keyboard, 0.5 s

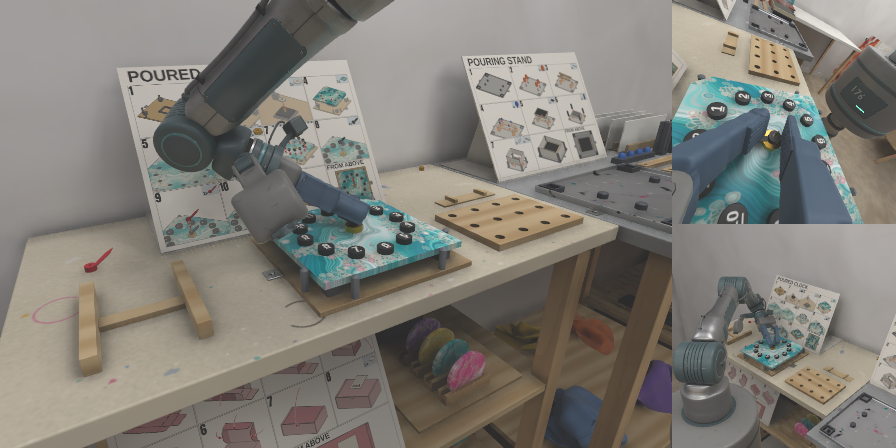R 28 222 566, 87 49 11, 20 -15 -97, 20. Base. Camera 280, -1 39 92, 100 2 0

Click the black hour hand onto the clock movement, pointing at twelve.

> r18 s2
